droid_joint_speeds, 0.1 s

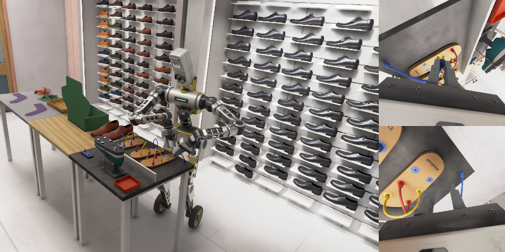R joints 53 15 -73 117 50 -89 50, 330 69 115, 15 36 -92, -65 73 18, 33. L joints 58 63 -72 108 99 -50 -105, 441 165 121, 18 -63 -75, 61 -53 59, 12. Torso joints 435. Base. Camera 1879 913 944, -85 -39 -36, -45 89 10

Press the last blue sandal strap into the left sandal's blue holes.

[-0.12, -0.15, -0.14, -0.14, -0.24, -0.08, 0.35, 0.70, -0.11, 0.04, 0.01, 0.01, 0.06, 0.14, 0.10, 1.00, 0.000, 0.000, 0.000, 0.00]
